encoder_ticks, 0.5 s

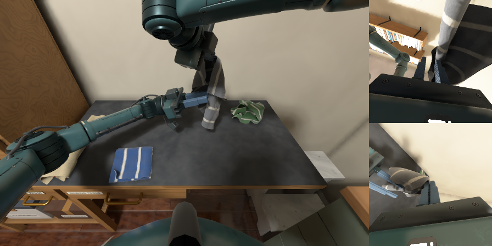R joints 126 7 -108 92 72 -101 20, 539 -68 1154, 70 -48 -53, 44 -29 85, 2. L joints 65 22 -78 68 5 60 -110, 512 -60 1038, -16 -93 34, 99 -17 0, 23. Torso joints 355. Base. Head 0 42. Camera 113 0 1289, 74 0 -67, 0 -100 0
3487,2132,823,3095,2870,904,2272,2,2792,2299,1158,2816,2108,2736,793,23,355,0,0,2048,2049,2527

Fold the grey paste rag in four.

3487,2132,823,3095,2870,904,2272,4,2806,2286,1164,2833,2106,2703,806,23,355,0,0,2048,2048,2527
